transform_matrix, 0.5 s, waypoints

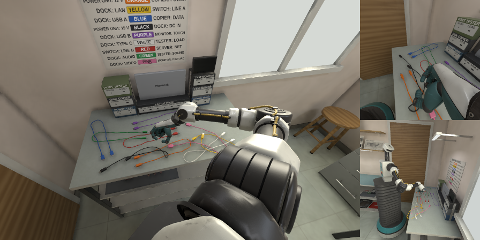R 378 -323 913, -13 51 -85, 97 24 0, 12, tips 17 28 107, 18 66 107, 6 43 74, -10 40 66, -21 39 59. Base. Head -51 46. Camera 47 -64 1500, 43 -54 -72, -78 -62 1
matrix: -0.202 0.971 -0.130 0.378 0.826 0.240 0.509 -0.323 0.526 -0.005 -0.851 0.913; gripper: 0.012; thumb: 0.017 0.028 0.107; index: 0.018 0.066 0.107; middle: 0.006 0.043 0.074; ring: -0.010 0.040 0.066; little: -0.021 0.039 0.059
base: 0.000 0.000 0.000
head: -0.896 0.799

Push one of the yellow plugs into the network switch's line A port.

matrix: -0.203 0.971 -0.130 0.379 0.826 0.241 0.509 -0.324 0.526 -0.004 -0.851 0.912; thumb: 0.017 0.027 0.106; ring: -0.010 0.040 0.067; little: -0.022 0.040 0.059
base: -0.008 -0.092 -0.110
